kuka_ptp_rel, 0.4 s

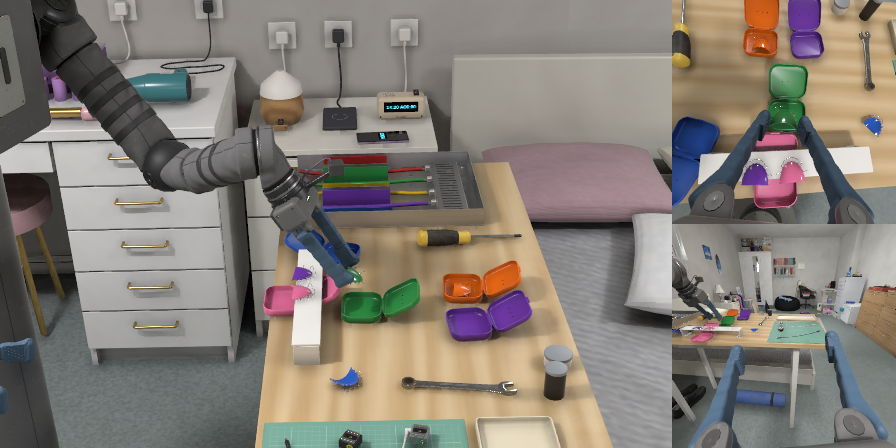R joints -31 25 34 120 119 -49 116, 439 -402 947, 90 42 -7, 43 -89 17, 124. L joints 37 3 -27 87 34 -112 -106, 685 127 860, 54 13 -83, 21 -98 -2, 43. Camera 1229 -1167 1695, -35 81 -47, 92 38 -3

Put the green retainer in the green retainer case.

R: PTP_REL {A1 0.02, A2 0.01, A3 -0.01, A4 -0.05, A5 0.02, A6 -0.01, A7 -0.01}
L: PTP_REL {A1 0.36, A2 0.14, A3 -0.54, A4 -2.10, A5 0.20, A6 1.84, A7 -0.74}
L: GRIP(40.5)
